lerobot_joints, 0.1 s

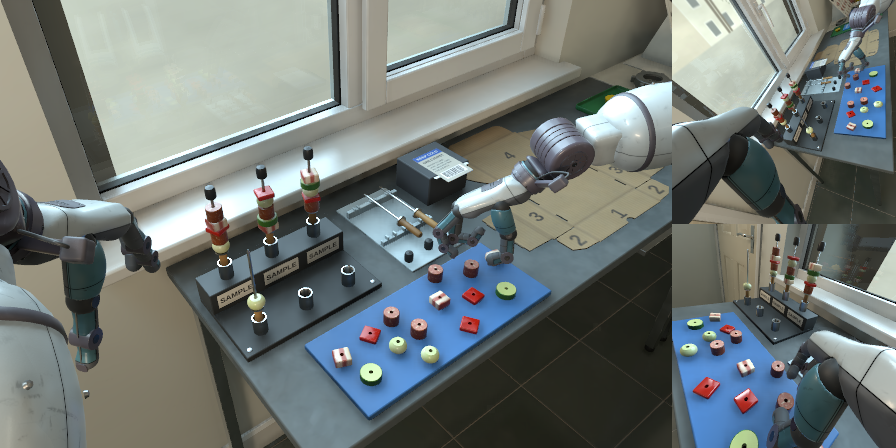R joints 75 74 -65 129 64 -43 40, 561 -200 849, -13 31 -94, 92 39 0, 30, tips 24 23 135, 24 93 136, 8 54 92. L joints 95 67 -43 99 102 -83 -27, 693 384 1118, 0 0 -100, -54 84 0, 119, tips 22 14 152, 30 -130 154, 6 -130 154. Torso joints 415. Base. Camera 207 548 1576, 53 -57 -62, -75 -66 -3
{"right_j1.pos": 74.5, "right_j2.pos": 74.0, "right_j3.pos": -64.5, "right_j4.pos": 128.8, "right_j5.pos": 64.4, "right_j6.pos": -42.6, "right_j7.pos": 39.5, "right_grip.pos": 25, "right_thumb_x.pos": 24.1, "right_thumb_y.pos": 23.1, "right_thumb_z.pos": 135.1, "right_index_x.pos": 24.3, "right_index_y.pos": 93.2, "right_index_z.pos": 136.4, "right_middle_x.pos": 8.4, "right_middle_y.pos": 54.1, "right_middle_z.pos": 92.5, "left_j1.pos": 94.5, "left_j2.pos": 67.3, "left_j3.pos": -42.9, "left_j4.pos": 99.5, "left_j5.pos": 102.2, "left_j6.pos": -82.7, "left_j7.pos": -27.4, "left_grip.pos": 100, "left_thumb_x.pos": 21.5, "left_thumb_y.pos": 13.5, "left_thumb_z.pos": 151.9, "left_index_x.pos": 29.9, "left_index_y.pos": -129.7, "left_index_z.pos": 153.6, "left_middle_x.pos": 5.8, "left_middle_y.pos": -130.2, "left_middle_z.pos": 154.5, "t1.pos": 415.2, "forward.pos": 0.0, "left.pos": 0.0, "turn_left.pos": 0.0}

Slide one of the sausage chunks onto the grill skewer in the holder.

{"right_j1.pos": 74.3, "right_j2.pos": 74.8, "right_j3.pos": -64.6, "right_j4.pos": 128.8, "right_j5.pos": 65.3, "right_j6.pos": -42.1, "right_j7.pos": 38.6, "right_grip.pos": 26, "right_thumb_x.pos": 24.2, "right_thumb_y.pos": 22.4, "right_thumb_z.pos": 134.5, "right_index_x.pos": 24.3, "right_index_y.pos": 93.4, "right_index_z.pos": 136.4, "right_middle_x.pos": 8.4, "right_middle_y.pos": 54.0, "right_middle_z.pos": 92.5, "left_j1.pos": 94.5, "left_j2.pos": 67.3, "left_j3.pos": -43.0, "left_j4.pos": 99.4, "left_j5.pos": 102.2, "left_j6.pos": -82.7, "left_j7.pos": -27.4, "left_grip.pos": 100, "left_thumb_x.pos": 21.5, "left_thumb_y.pos": 13.5, "left_thumb_z.pos": 151.9, "left_index_x.pos": 29.9, "left_index_y.pos": -129.7, "left_index_z.pos": 153.6, "left_middle_x.pos": 5.8, "left_middle_y.pos": -130.2, "left_middle_z.pos": 154.5, "t1.pos": 415.2, "forward.pos": -0.1, "left.pos": 0.1, "turn_left.pos": 0.0}
